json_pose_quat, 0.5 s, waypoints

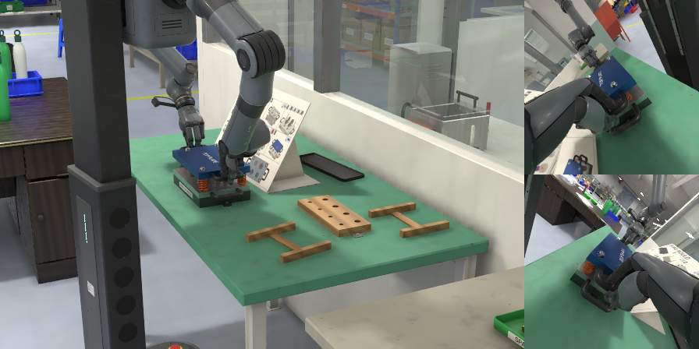R 216 -130 94, 6 22 -97, 16 96 22, 4, tips 17 38 123, 24 58 124, 6 58 124, -14 43 56. L 275 187 93, -1 -19 -98, 17 97 -19, 4, tips 17 -40 123, 25 -60 125, 6 -61 124, -14 -43 56. Base. Camera -884 -1887 828, 54 78 -33, 82 -57 -1
{"right": {"position": [0.216, -0.130, 0.094], "rotation": [0.022, 0.084, 0.990, 0.112], "gripper": 0.004, "thumb": [0.017, 0.038, 0.123], "index": [0.024, 0.058, 0.124], "middle": [0.006, 0.058, 0.124], "ring": [-0.014, 0.043, 0.056]}, "left": {"position": [0.275, 0.187, 0.093], "rotation": [0.003, 0.087, 0.991, -0.098], "gripper": 0.004, "thumb": [0.017, -0.040, 0.123], "index": [0.025, -0.060, 0.125], "middle": [0.006, -0.061, 0.124], "ring": [-0.014, -0.043, 0.056]}, "base": [0.000, 0.000, 0.000]}

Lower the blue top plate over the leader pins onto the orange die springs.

{"right": {"position": [0.214, -0.131, 0.092], "rotation": [0.019, 0.085, 0.990, 0.114], "gripper": 0.000, "thumb": [0.021, 0.063, 0.112], "index": [0.023, 0.043, 0.117], "middle": [0.006, 0.042, 0.117], "ring": [-0.013, 0.043, 0.056]}, "left": {"position": [0.274, 0.189, 0.091], "rotation": [0.003, 0.087, 0.992, -0.096], "gripper": 0.000, "thumb": [0.022, -0.067, 0.110], "index": [0.024, -0.045, 0.119], "middle": [0.006, -0.045, 0.115], "ring": [-0.013, -0.043, 0.056]}}
